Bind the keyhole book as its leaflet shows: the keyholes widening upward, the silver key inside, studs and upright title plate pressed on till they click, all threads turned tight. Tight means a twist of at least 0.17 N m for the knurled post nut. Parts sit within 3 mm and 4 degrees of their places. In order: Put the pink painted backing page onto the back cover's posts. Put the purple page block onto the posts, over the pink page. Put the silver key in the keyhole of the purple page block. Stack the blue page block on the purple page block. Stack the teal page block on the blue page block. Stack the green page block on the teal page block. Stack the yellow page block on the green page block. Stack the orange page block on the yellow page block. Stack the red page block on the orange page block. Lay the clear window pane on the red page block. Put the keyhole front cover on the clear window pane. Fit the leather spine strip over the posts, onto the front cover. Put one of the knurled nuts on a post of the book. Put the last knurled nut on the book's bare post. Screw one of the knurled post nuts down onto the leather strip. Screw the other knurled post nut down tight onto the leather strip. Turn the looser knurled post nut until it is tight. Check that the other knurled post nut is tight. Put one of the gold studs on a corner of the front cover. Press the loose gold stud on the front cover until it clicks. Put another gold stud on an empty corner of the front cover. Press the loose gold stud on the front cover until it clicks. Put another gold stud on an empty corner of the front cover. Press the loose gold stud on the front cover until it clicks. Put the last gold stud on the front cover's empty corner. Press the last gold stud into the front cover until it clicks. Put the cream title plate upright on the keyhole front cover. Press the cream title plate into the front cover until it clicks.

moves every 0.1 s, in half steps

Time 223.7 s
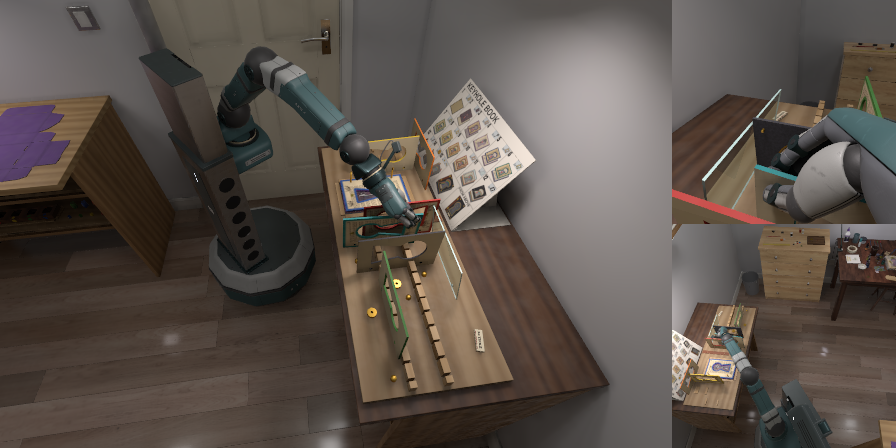C550 R549666389564577505510498401000t516539623i524554625m507553625e449605475

R500484500
R500468500
R500458500
R500456500
R500448500
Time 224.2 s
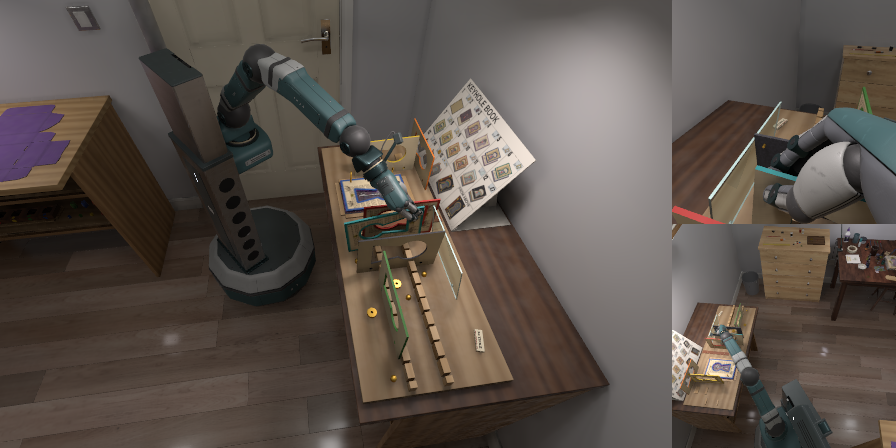C550 R549659389564576505510498401000t515539623i524553625m507554625e448604476

R498438500
R498422500
R498408500
R490400508
R479402518i498492496m498490495
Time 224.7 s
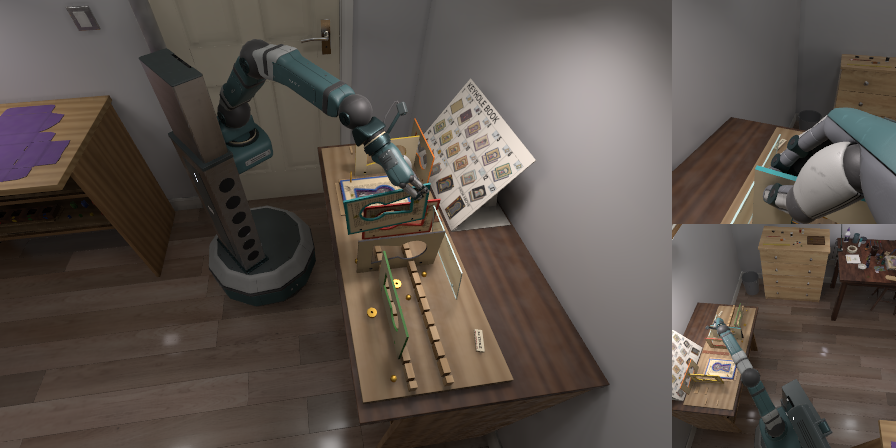C550 R548637390564576505510498400000t515539623i524553625m507554625e446601478

R464412532
R452422544
R445430551
R440432554
R440434554501500502500
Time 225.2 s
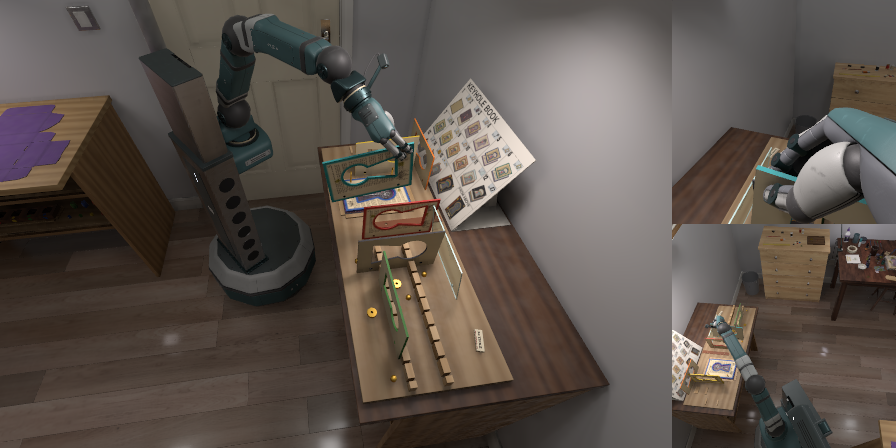C550 R536616401565576504509498400000t515539623i524553625m506554625e434590489

R440434554
R443438550
R448442547500500500500
R460454538
R471468526
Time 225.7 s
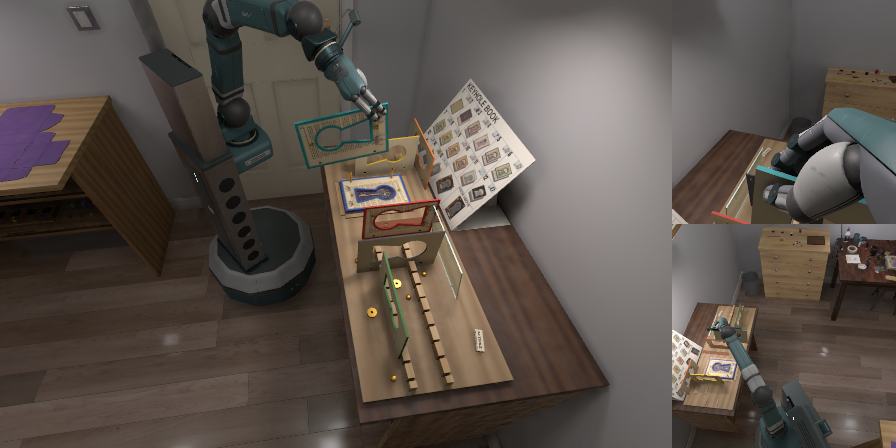C550 R521601414565576504509497400000t515539623i524554625m506554625e421583501

R487484511
R495496503502500500500
R500500500
hold
Rt502514495i498493497m499491495
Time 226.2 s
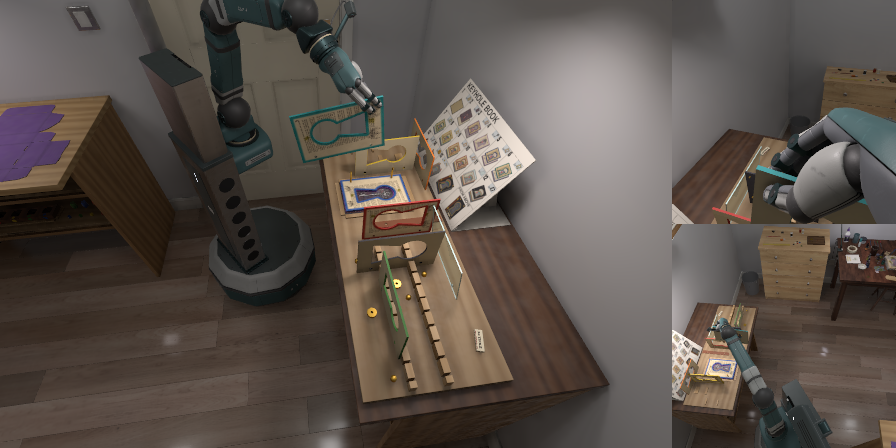C550 R520599416564576504508498400000t515539623i524553625m506554625e420583503

Rt502510497i498495498m499493496
Rt502508498i499496499m500494497
Rt502506498i499497499m500495497
Rt501505498i499498499
Rt501504499m499496498
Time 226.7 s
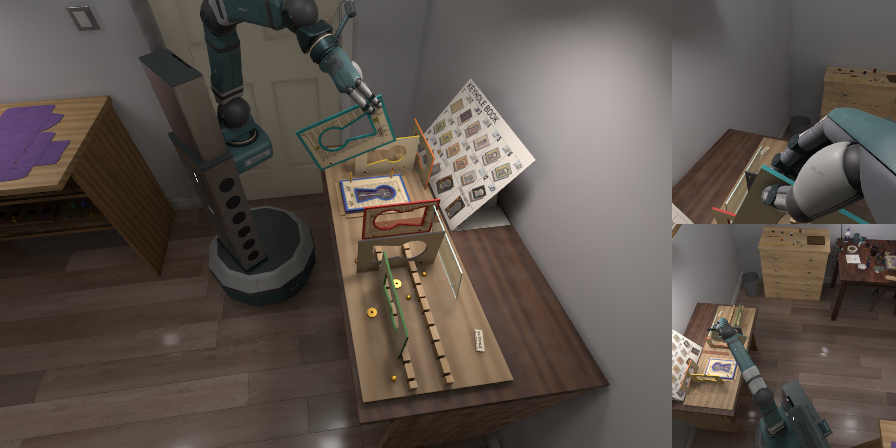C550 R520599416564576504508498400001t516537624i523554625m506553625e420583503

R500500500500500502500i500499500m500497498
R500498500498496508500t500504499m500498499
R502498499497490514500i500499500
R502498499493486519500
R504498499492480525500
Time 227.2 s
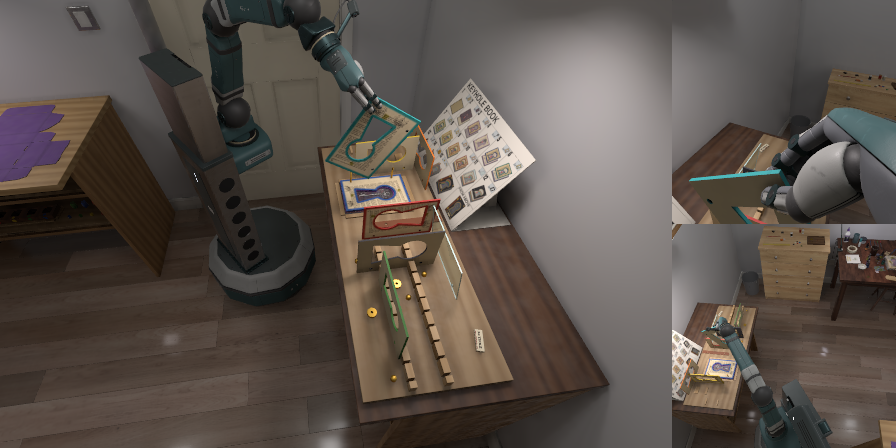C550 R520599415557582506515497401002t516537624i524554625m506553625e422583500

R504496501494478527500t499503499
R506498499493476529500m500499499
R506498499493474529500
R506498501494474527500t500504499
R506500501492474525500
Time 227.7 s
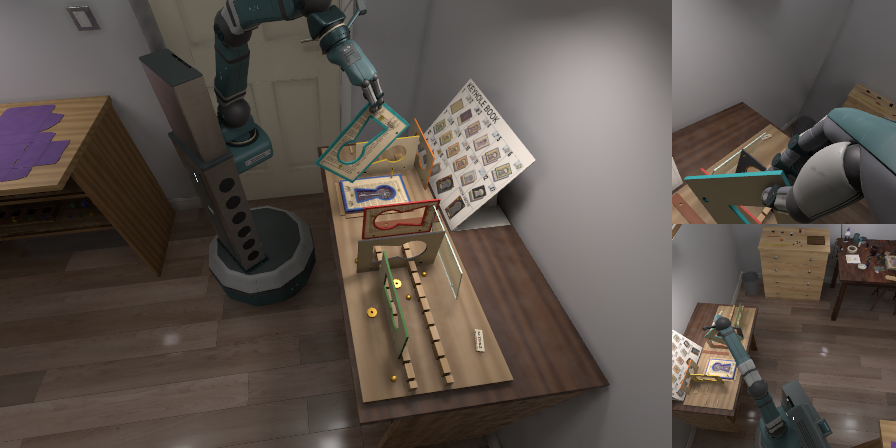C550 R520599415532594510538497407002t515537624i524554625m506554625e431588492

R506500501490472524500i500499500
R504498501489470522500
R504498501487470520500
R503500503487470520500
R505500503487470520500
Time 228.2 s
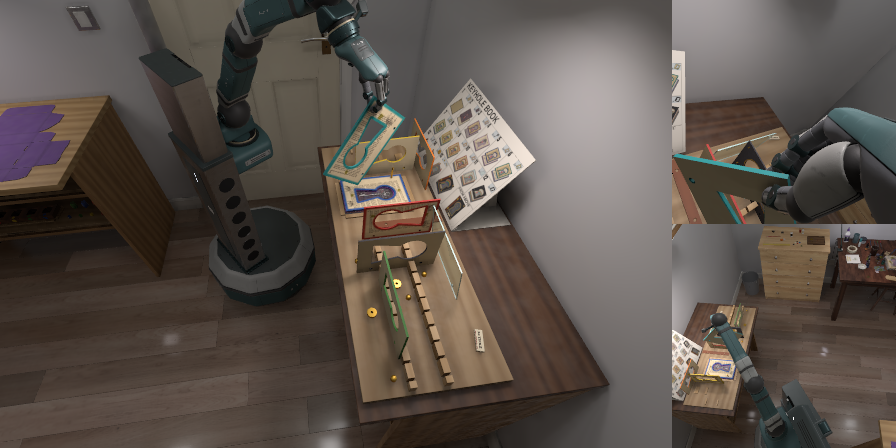C550 R520599415510599505562498421002t515537624i524555626m506554625e438593486

R505500503486470517500
R503500503486470517500
R501498504484470515500
R503500503482470514500
R501500504481470512500
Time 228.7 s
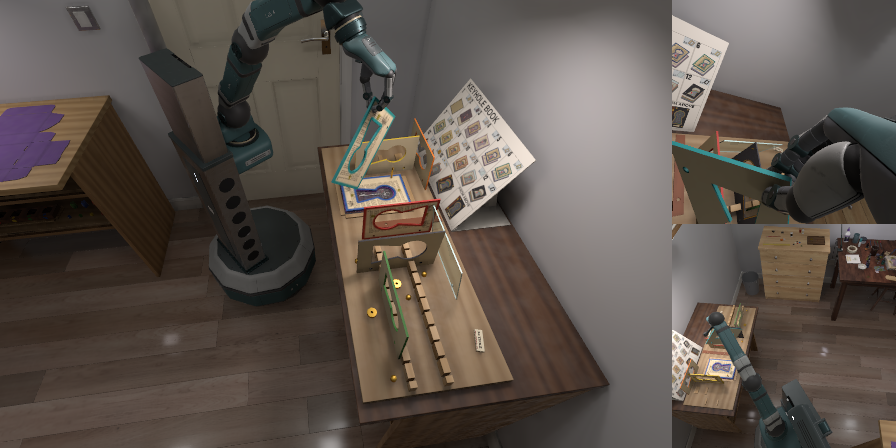C550 R520599415496599491582498442002t515537624i524555626m506554625e441595484

R501500506481470512500
R501498506479470511500
R501500504479470511500
R499502504477472509500
R499500504475472509500
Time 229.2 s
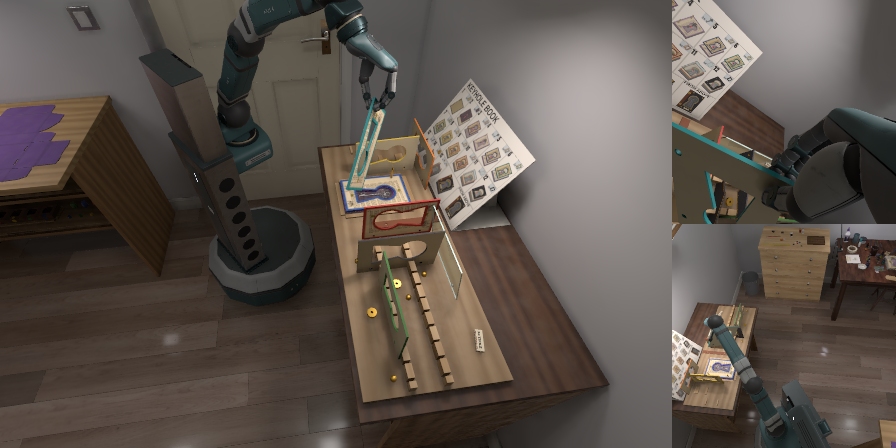C550 R520599416491595470595498467002t515537624i524555626m506554625e438591489

R499500506474472506500
R499500506472474504500
R499500506472476504500
R499500506470476503500
R499504506469478501500
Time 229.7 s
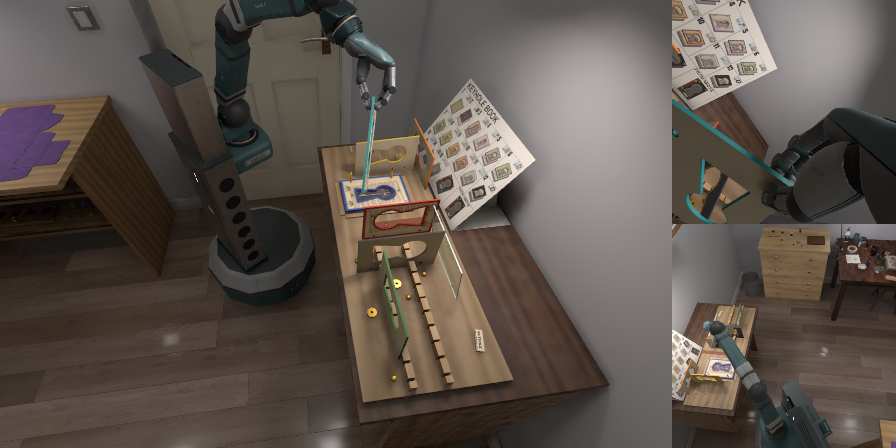C550 R520599416497584445600498492002t515537624i524555626m506554625e429586497

R497504505469480501500
R497502505469480501500
R499502504470482503500t499503499m500499500
R499502504477486503500
R500502502483490502500
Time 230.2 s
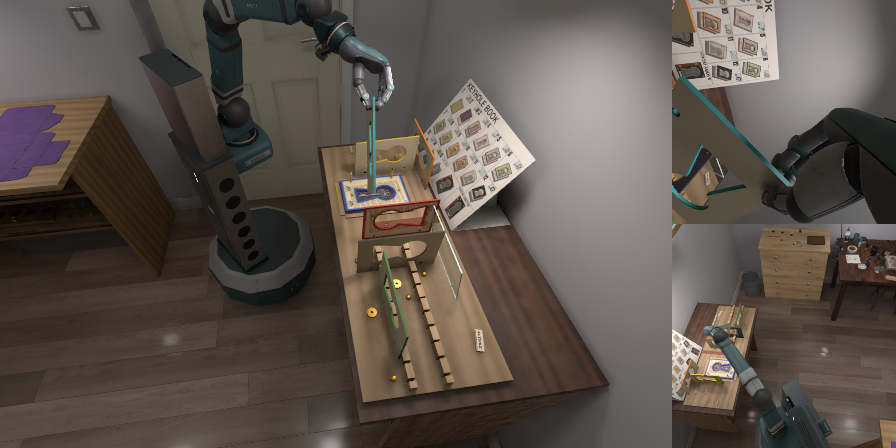C550 R520599416507566425600499509003t515537624i524555626m507554625e421583504

R500500502
hold
R500500500500500500500
hold
Rt500505499i499497499m500497499
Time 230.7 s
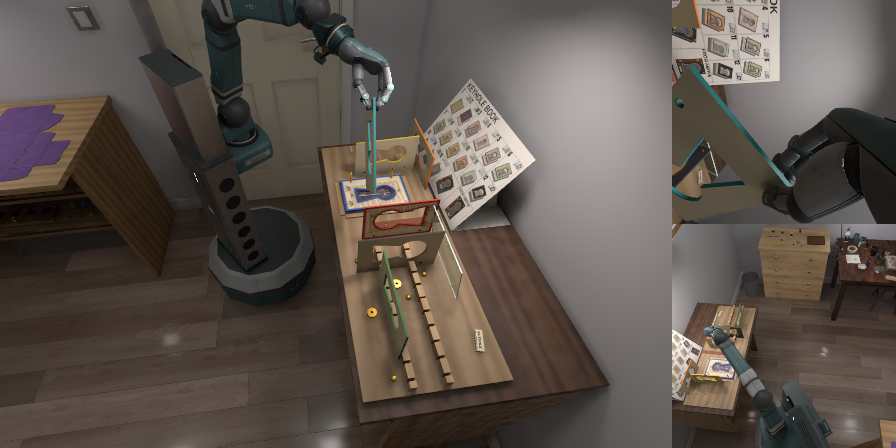C550 R520599416509563423599500511003t515537624i524555626m507554625e420582505

Rt501511497i499494498m499494498
Rt502518494i498491497m499491496
Rt502518493i498491496m499491495
Rt502519493i498490496m499490495
hold
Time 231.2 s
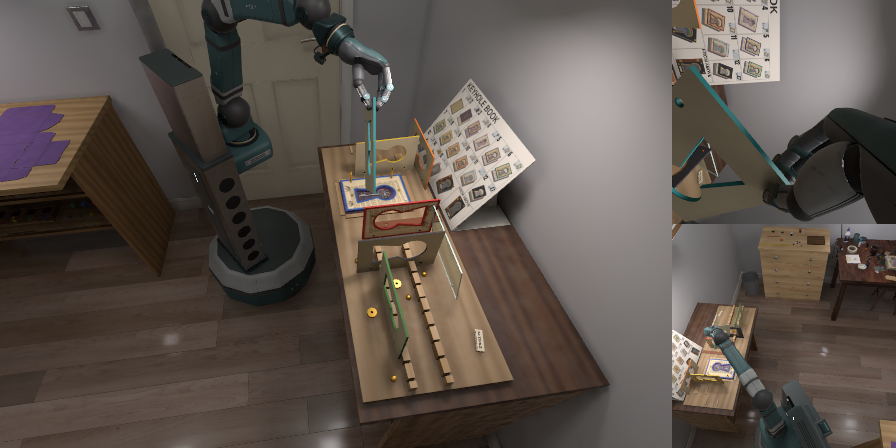C550 R520599416509563423599500511000t515539624i524553625m506553625e420582505

hold
B500500505
B500500518
B500500536
R501498502 B500500551
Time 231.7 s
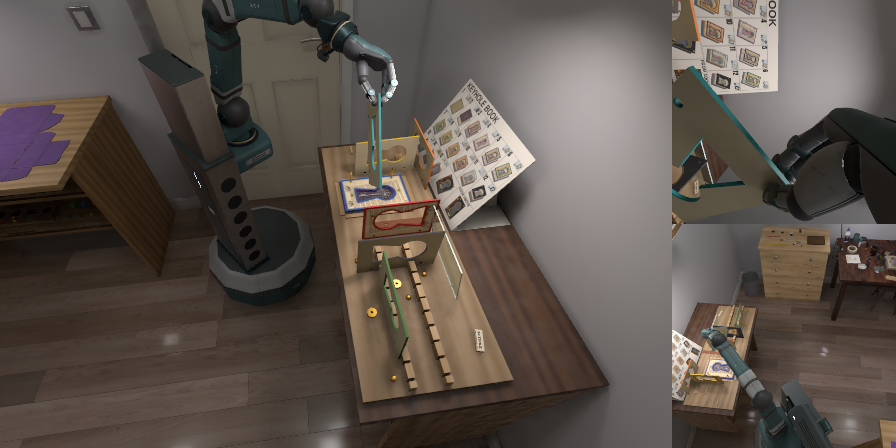C550 R524599423513563424599500517000t515539624i524553625m506553625e420582507

B500500560
R500500502 B500500562
B500500555
B500500540
B500500522
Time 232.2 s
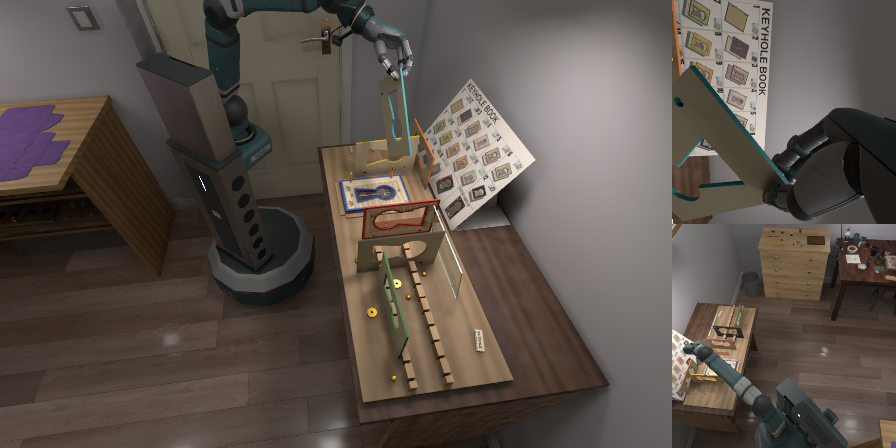C550 R539599450528563428593500536000t515539624i524553625m506553625e420582512

R500500498 B498500506
B492500499
R499498498 B483500498
B474500499
B466500500
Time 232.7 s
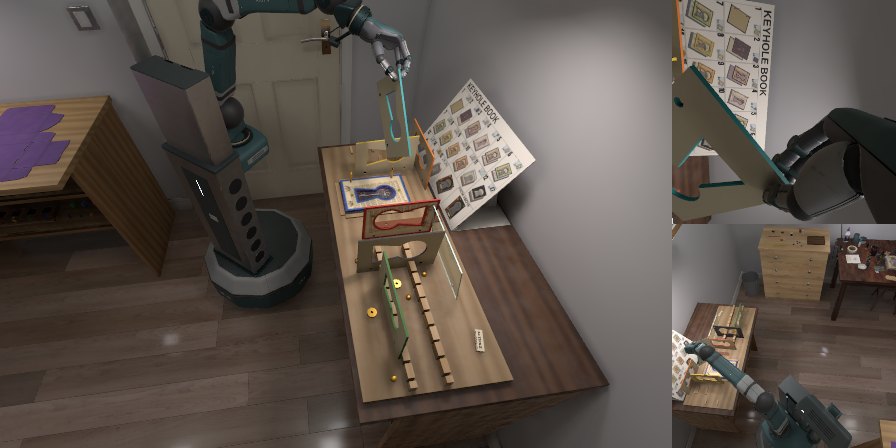C550 R536599446528563428593500537000t515539624i524553625m506553625e416582506

B458500500
B451500500
R499500498 B446500500
B440500500
B435500500
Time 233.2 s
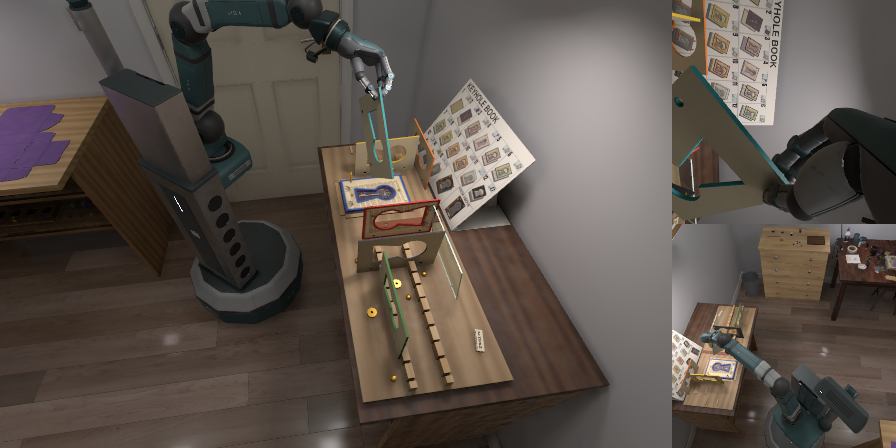C550 R521599424528563428593500537000t515539624i524553625m506553625e402582484

B432500500
B430500500
B429500500
B428500500
B429500500
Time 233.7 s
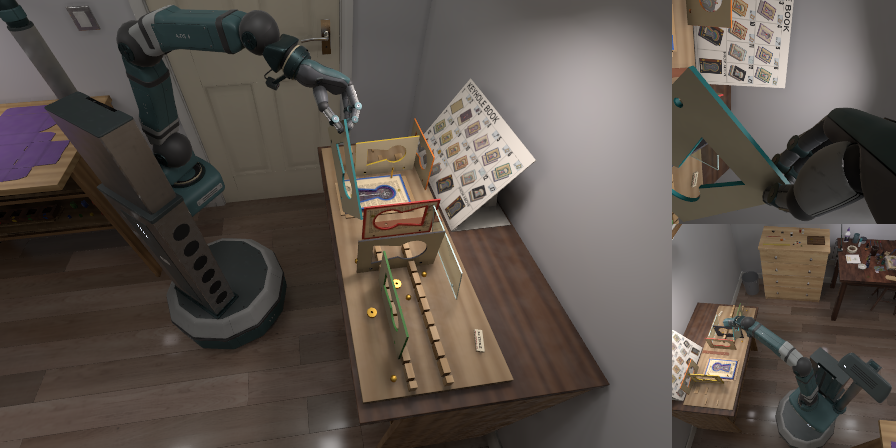C550 R501599392529563428593500537000t515539624i524553625m506553625e382582453

B431500500
B434500500
B437500500
B442500499
B449500499
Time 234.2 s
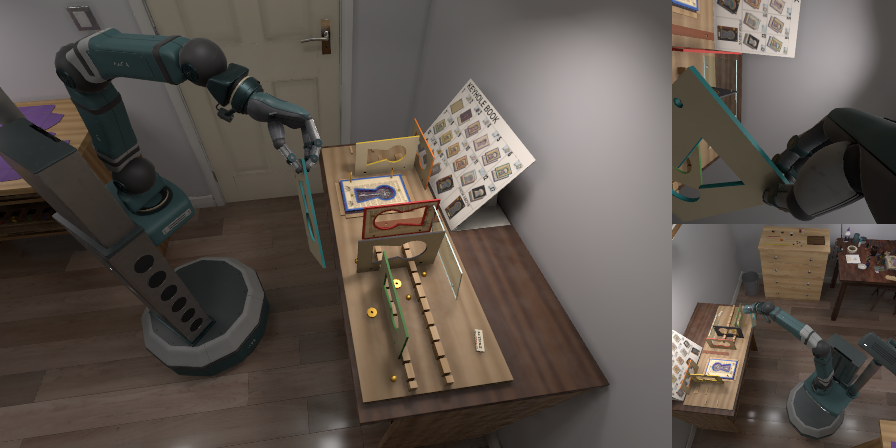C550 R482599363529563428593500537000t515539624i524553625m506553625e363582423

B456500500
B463500500
B470500500
B479500500
B488500500
